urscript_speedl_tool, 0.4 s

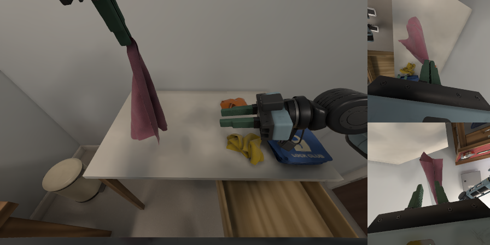R 108 219 231, -90 35 27, -29 1 -96, 30. L -114 52 278, 10 92 38, -3 -37 93, 2. Base. Head 0 46. Camera 1293, 0 72 70, 100 0 0

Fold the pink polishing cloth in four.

speedl(in_tool([0.113, 0.032, 0.050, 0.11, -0.57, 0.03]), a=5) # right
rq_move(186) # right
speedl(in_tool([-0.001, 0.001, -0.002, -0.02, 0.11, 0.03]), a=5) # left
rq_move(255) # left
set_base([0.000, 0.000, 0.000])
set_head([0.00, 0.00])
